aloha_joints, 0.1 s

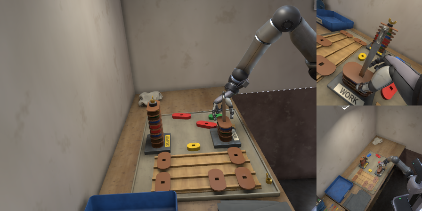R joints 144 14 -59 123 107 -51 -92, 367 -435 111, 29 34 -89, 73 -68 -2, 37, tips 13 5 105, 12 74 105, 5 37 55, -8 35 49. Torso joints 734. Base. Camera 1226 199 622, -58 -72 -38, -74 66 -11
[2.522, 0.247, -1.034, 2.147, 1.863, -0.886, -1.614, 0.46, 0.013, 0.005, 0.105, 0.012, 0.074, 0.105, 0.005, 0.037, 0.055, -0.008, 0.035, 0.049, 0.734, 0.000, 0.000, 0.000]

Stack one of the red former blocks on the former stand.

[2.599, 0.239, -1.182, 2.031, 1.554, -1.026, -1.480, 0.47, 0.013, 0.006, 0.105, 0.013, 0.074, 0.105, 0.005, 0.037, 0.060, -0.008, 0.034, 0.054, 0.734, 0.000, 0.000, 0.000]
